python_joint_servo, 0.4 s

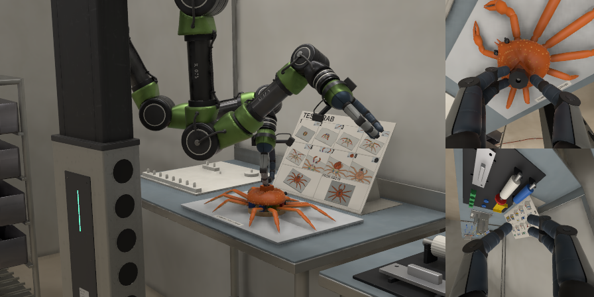R joints 62 -6 138 -40 -86 -90, 227 -643 1196, 34 -62 -71, 86 50 -3, 25, tips 0 -21 145, 12 20 147, -12 21 147. L joints -52 19 83 35 -104 92, 348 -203 996, 8 5 -100, -84 -53 -10, 32, tips 0 26 145, 12 -24 146, -12 -23 146. Torso joints 787. Base. Camera -1056 -1441 1436, 69 70 -18, 71 -70 -2
right.servo_j([1.080, -0.107, 2.409, -0.696, -1.494, -1.570])
right.gripper.move(0.025)
right.move_thumb(0.000, -0.021, 0.145)
right.move_index(0.012, 0.020, 0.147)
right.move_middle(-0.012, 0.021, 0.147)
left.servo_j([-0.913, 0.336, 1.456, 0.614, -1.808, 1.612])
left.gripper.move(0.032)
left.move_thumb(0.000, 0.026, 0.145)
left.move_index(0.012, -0.024, 0.146)
left.move_middle(-0.012, -0.023, 0.146)
torso.move(0.787)
base.move(0.000, 0.000, 0.000)

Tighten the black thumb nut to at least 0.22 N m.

right.move_index(0.012, 0.021, 0.147)
left.servo_j([-0.952, 0.224, 1.613, 0.341, -1.347, 2.529])
left.gripper.move(0.036)
left.move_thumb(0.000, 0.027, 0.145)
left.move_index(0.012, -0.026, 0.146)
left.move_middle(-0.012, -0.025, 0.146)
